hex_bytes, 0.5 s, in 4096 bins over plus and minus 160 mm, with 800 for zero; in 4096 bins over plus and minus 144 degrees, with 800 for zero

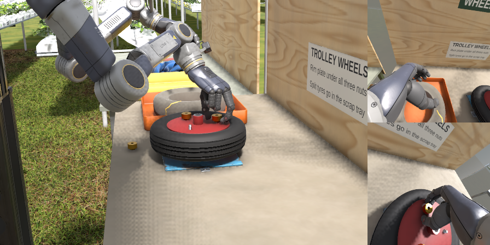R 76 350 1203, 0 100 0, 80 0 -60, 37, tips 14 21 124, 23 73 125, 6 73 125, -10 41 62, -21 39 55. L -2 216 1574, 30 73 -61, -93 6 -37, 65, tips 15 -7 124, 21 -87 125, 4 -87 126, -13 -87 122, -28 -89 109. Base. Camera 457, -1 29 96, 100 3 0

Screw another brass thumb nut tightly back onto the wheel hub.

7F880E7EF8017FD5569E380080080080C7F28018027F08028017FF81D7F88028268008027FE800800800534800800800800800800800800800800800800800800800800800800
